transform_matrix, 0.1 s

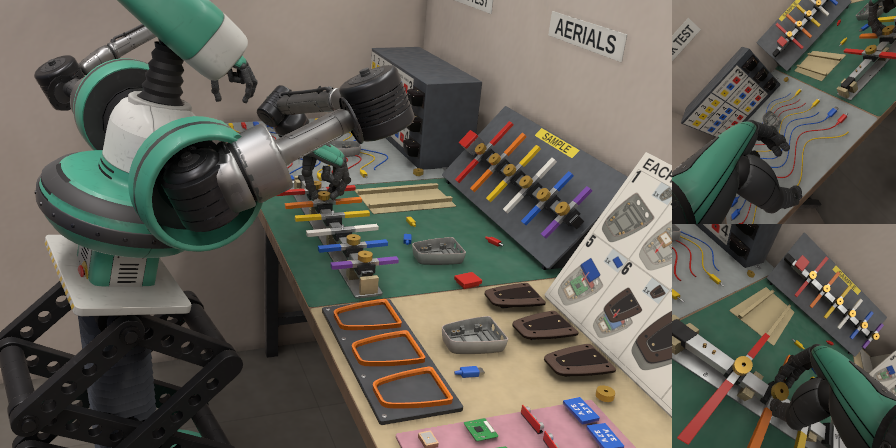R 431 72 76, 0 1 -100, 99 -16 0, 21, tips 15 28 124, 24 64 126, 6 65 125, -10 43 56, -22 42 51. L 399 500 172, 0 1 -100, -90 43 0, 50, tips 15 -14 125, 24 -79 125, 7 -80 125, -10 -40 66, -21 -39 59. Base. Camera -245 -1181 670, 45 79 -42, 88 -48 4
right matrix: 0.163 0.987 0.000 0.431 0.987 -0.163 0.006 0.072 0.006 -0.001 -1.000 0.076; gripper: 0.021; thumb: 0.015 0.028 0.124; index: 0.024 0.064 0.126; middle: 0.006 0.065 0.125; ring: -0.010 0.043 0.056; little: -0.022 0.042 0.051
left matrix: -0.430 -0.903 -0.001 0.399 -0.903 0.430 0.006 0.500 -0.005 0.003 -1.000 0.172; gripper: 0.050; thumb: 0.015 -0.014 0.125; index: 0.024 -0.079 0.125; middle: 0.007 -0.080 0.125; ring: -0.010 -0.040 0.066; little: -0.021 -0.039 0.059
base: 0.000 0.000 0.000

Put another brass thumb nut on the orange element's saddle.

right matrix: -0.309 0.951 -0.003 0.431 0.951 0.309 0.004 0.071 0.005 -0.002 -1.000 0.076; gripper: 0.027; thumb: 0.015 0.024 0.124; index: 0.023 0.068 0.126; middle: 0.006 0.069 0.126; ring: -0.011 0.042 0.056; little: -0.021 0.041 0.052
left matrix: -0.430 -0.903 -0.001 0.399 -0.903 0.430 0.006 0.500 -0.005 0.003 -1.000 0.173; little: -0.021 -0.039 0.060
